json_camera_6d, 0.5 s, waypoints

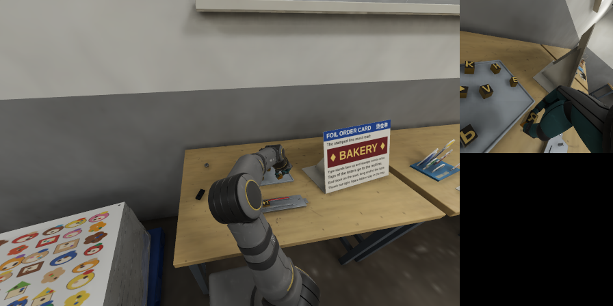R 243 105 736, -7 70 71, 94 -19 29, 10, tips 13 23 104, 13 54 105, 6 36 54. Base. Camera 625, 0 -78 -63
{"arm": {"position": [0.243, 0.105, 0.736], "rotation": [-0.341, -0.684, 0.645, 0.937, -0.193, 0.291], "gripper": 0.010, "thumb": [0.013, 0.023, 0.104], "index": [0.013, 0.054, 0.105], "middle": [0.006, 0.036, 0.054]}, "base": [0.000, 0.000, 0.000]}

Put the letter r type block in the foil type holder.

{"arm": {"position": [0.223, 0.136, 0.698], "rotation": [-0.850, -0.420, 0.317, 0.502, -0.469, 0.726], "gripper": 0.000, "thumb": [0.014, 0.036, 0.100], "index": [0.015, 0.040, 0.101], "middle": [0.006, 0.037, 0.053]}, "base": [0.000, 0.000, 0.000]}
